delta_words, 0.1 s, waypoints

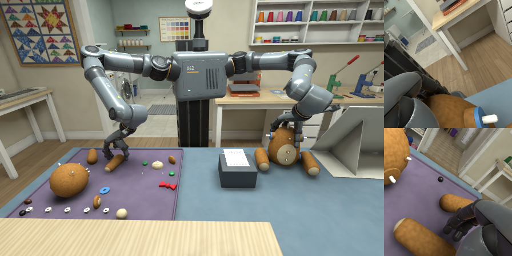R -323 436 670, 0 100 -1, -97 0 23, 60, tips 17 9 123, 27 85 125, 6 85 125, -13 40 66. L 384 357 673, 4 100 3, 21 2 -98, 95, tips 11 10 122, 28 -99 125, 6 -103 125, -17 -98 121. Base. Camera 469, -1 42 91, 100 2 0

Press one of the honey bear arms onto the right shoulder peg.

R down 1 open 1i500500500m500499500r500500500 L up 1 tipnear 1 ccw 1 close 15t505448500i496536500m500518500r503507501 B500500500
